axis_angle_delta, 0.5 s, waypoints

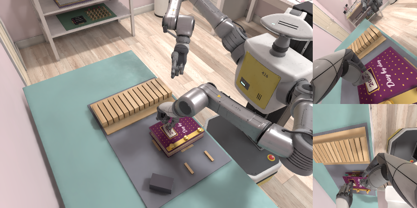R 506 -141 157, 62 76 -18, -11 -13 -98, 0, tips 17 39 134, 17 63 135, 7 47 80, -11 43 71. L 626 42 71, 12 9 -99, -19 98 7, 0, tips 17 -39 134, 17 -62 135, 7 -47 80, -11 -43 71. Base. Camera 935 540 853, -30 -59 -75, -89 45 1

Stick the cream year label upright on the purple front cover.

right position: 0.0 0.0 0.0; thumb: 0.0 0.0 0.0; index: 0.0 0.0 0.0; middle: 0.0 0.0 0.0; ring: 0.0 0.0 0.0
left position: 0.0 0.2 -0.3; rotation: -0.99 -0.11 0.00 9.3; gripper: 0.0; thumb: 0.0 0.0 0.1; index: -0.1 0.0 0.1; middle: 0.0 0.0 -0.1; ring: 0.0 0.0 0.0
